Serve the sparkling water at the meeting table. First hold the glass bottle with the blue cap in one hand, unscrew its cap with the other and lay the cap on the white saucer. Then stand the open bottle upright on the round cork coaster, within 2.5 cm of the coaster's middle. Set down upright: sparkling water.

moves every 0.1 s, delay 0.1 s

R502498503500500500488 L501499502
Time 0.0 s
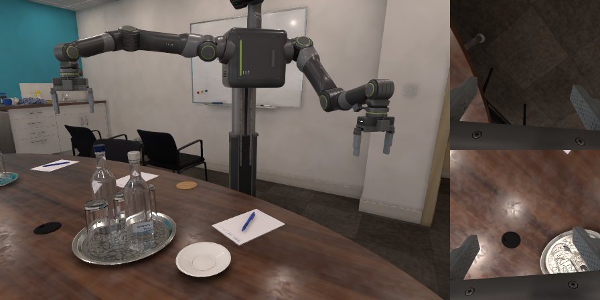C514 R354526509500600500598500522110e393450568 L625559474500600500597500522110e616516546

R504499499499505499500
R508502494497514498500
R514505489496524494500 L500500501
R519507484496533489500
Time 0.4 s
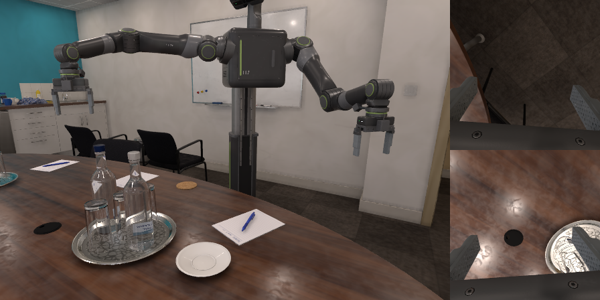C514 R356527507503600498600498508101e393453568 L625559474500600500597500522110e616516546

R523508481497539484500
R526507481499541479500
R526506481502541476500
R526506481504541475500
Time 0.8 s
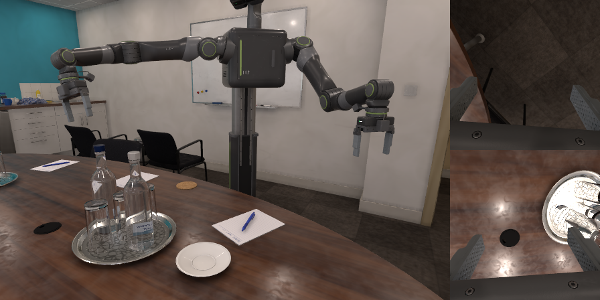C514 R366531498525596487583472452098e394465565 L624559474500600500597500522110e616516546

R527505481505540474500
R526504481505539473500
R524504479506538471500
R522504477507537470500
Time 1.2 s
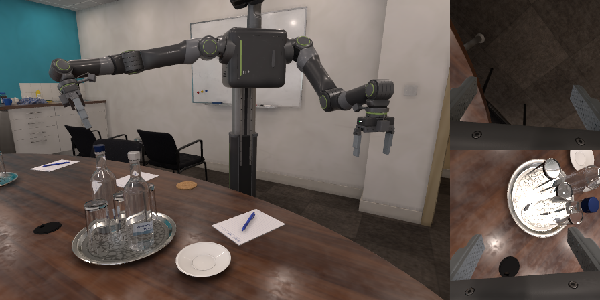C514 R376534488550582472525455414098e397476559 L625559474500600500597500522110e616516546

R521504475508536470500 L501499501
R519504474508535469500
R518504474508533469500
R515504475507530469500
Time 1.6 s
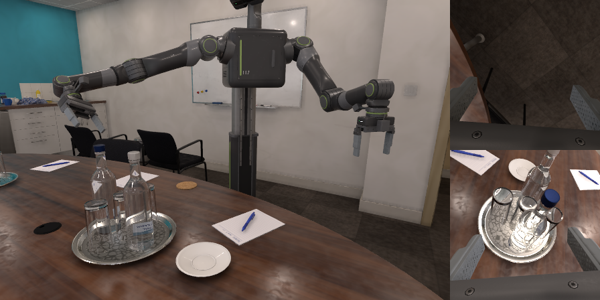C514 R385536476562560449458470414098e401485555 L625559474500600500597500522110e616516546

R512503478506524473500
R509502483504518480500
R506500490502511488500
R503499498501504495500
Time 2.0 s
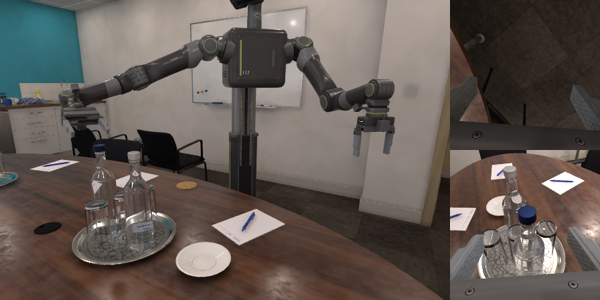C514 R389538466561542433427498432098e404493554 L625559474500600500597500522110e616516546

hold
hold
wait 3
R502502503e501505497 L500503502e499502498
R502508503e501511497 L500509502e499508498
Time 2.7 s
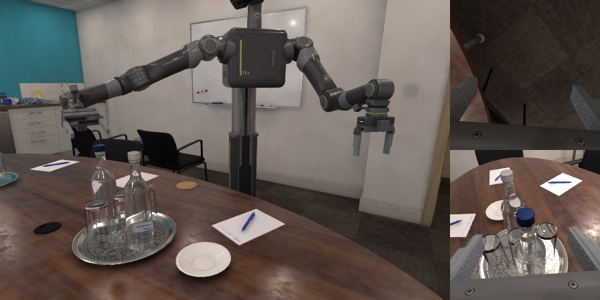C514 R389538466561541432426501433098e405493553 L625559474500600500597500522110e616516546

R502514502e502517497 L501515502e499514498
R502519501e503521494 L501520501e499517498
R502524501e505524491 L501525501e499519498
R501523502e504523492 L500525501e499519498
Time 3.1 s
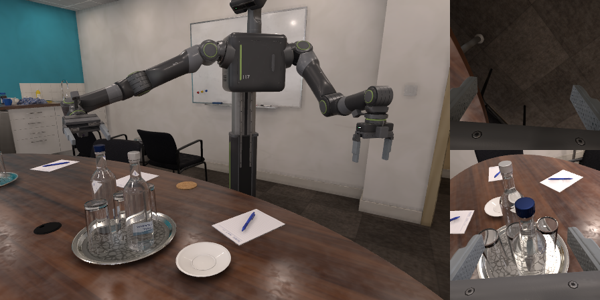C514 R389545466561541432426500433098e405500553 L625566474500600500597500522110e615523546

R501520502e502522496 L500521501e499519498
R502519502e502522496 L501520502e499519498
R502519503e502522496 L501520502e499519498
R502519502e502521496 L501520501e499518498
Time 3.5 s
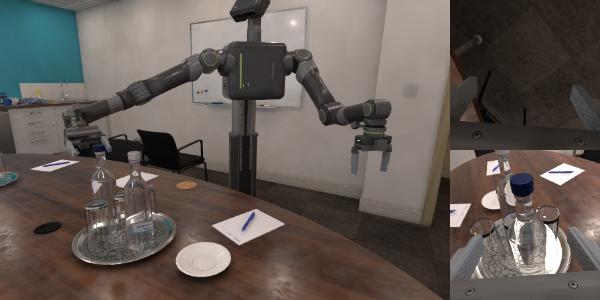C514 R389556466561541432426500433098e405510552 L625576474500600500597500522110e615532546

R502519502e502521496 L501520501e499518497
R501518502e502521496 L500519501e499518498
R501519502e502521496 L500520501e499519498
R502519502e502522497 L500520502e499519498
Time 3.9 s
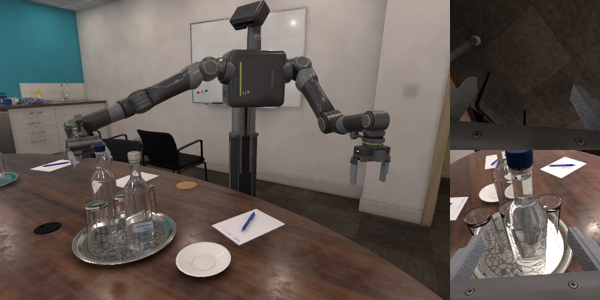C514 R389565466561541432426500433098e405519552 L625586474500600500597500522110e615541546

R502519502e502522497 L501520502e499519498
R502518502e501521497 L501519501e500519498
R502516502e500521499 L501517501e500518497
R501512502e498518502 L501513501e500517497
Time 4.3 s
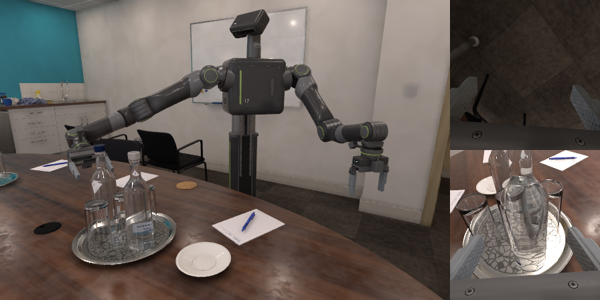C514 R389574466561541432426500433098e405528552 L625595474500600500597500522110e615551546

R501506502e499511500 L500507501e500510497
hold
hold
L501501502
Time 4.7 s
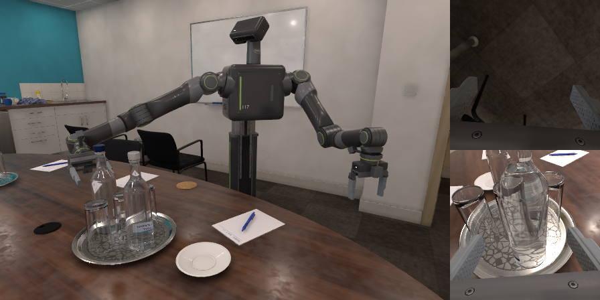C514 R389578466561541432426500433098e404533554 L624598474500600500598500522110e616556546

hold
hold
R507500494
R514500486
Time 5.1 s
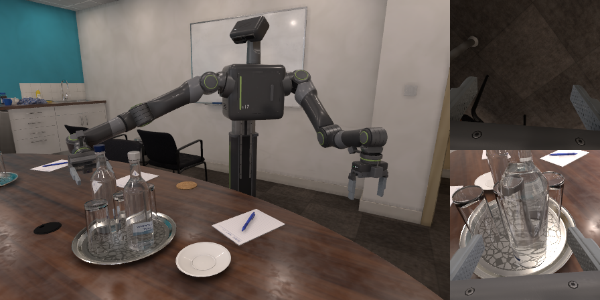C514 R389578466561541432426500433098e404533554 L625599474500600500597500522110e616556546

R521501478
R526501473
R526500473
R523499477
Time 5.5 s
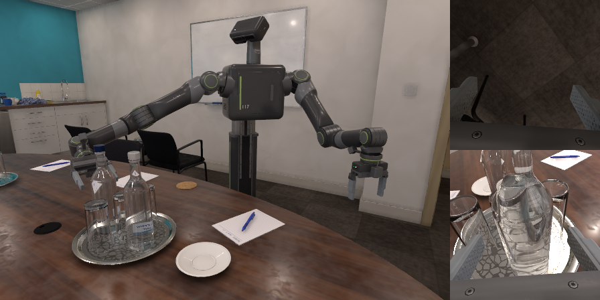C514 R397579456561541432426501433098e408535548 L625599474500600500597500522110e616556546

R519499483
R514498488
R508498495
R503498500
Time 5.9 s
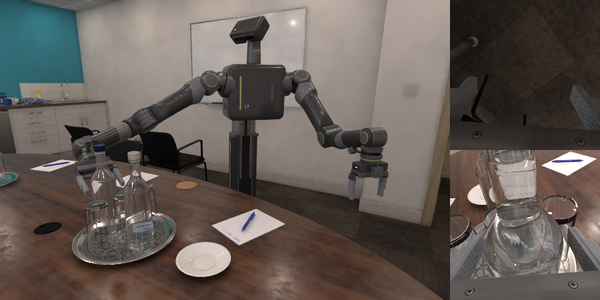C514 R405579447561541432426500433098e411537543 L625599474500600500597500522110e616556546

hold
hold
hold
hold
R502498503
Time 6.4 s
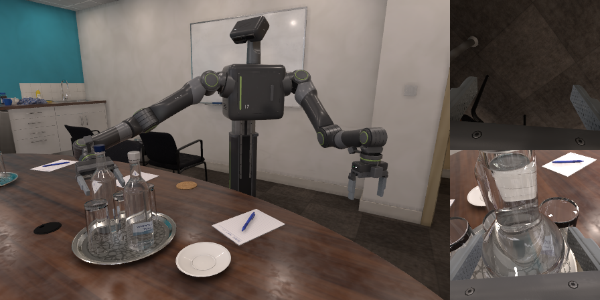C514 R405579447561541432426500433098e412537543 L625599474500600500597500522110e616556546

R502497504
hold
hold
hold
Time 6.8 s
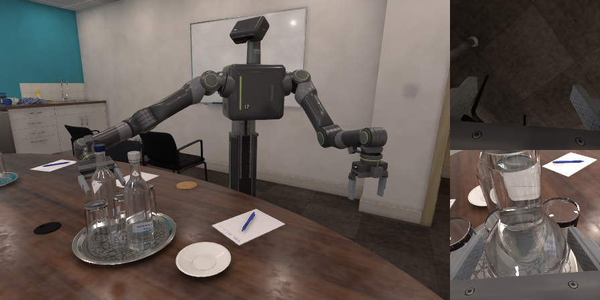C514 R405579447561541432426500433098e411537544 L625599474500600500597500522110e616556546

R502498502500500500460
R502498502500500500460
R501498502499500500460
hold
hold
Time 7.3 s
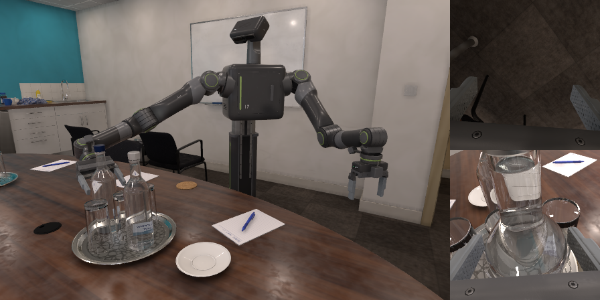C514 R406578447561541432426500433098e411537545 L625599474500600500597500522110e616556546

R502499502500500500460
R502499502500500500460
R502499502500500500490
R502499502500500501490
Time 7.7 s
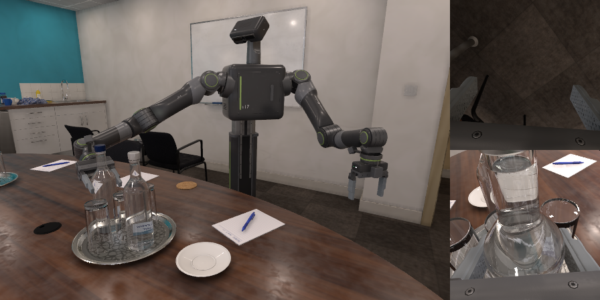C514 R405578447561540432426500433074e411537545 L625599474500600500597500522110e616556546

R502499502500500501490
hold
hold
hold
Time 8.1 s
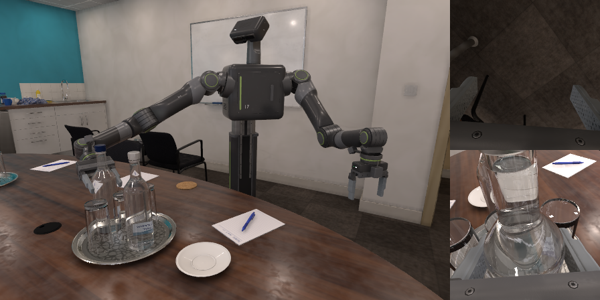C514 R406578447561540432426500433074e411538545 L625599474500600500597500522110e616556546

hold
R501498502 L500498501
R501493502e503494495 L500493501e499492498
R501485502e503485495 L500485501e499483498
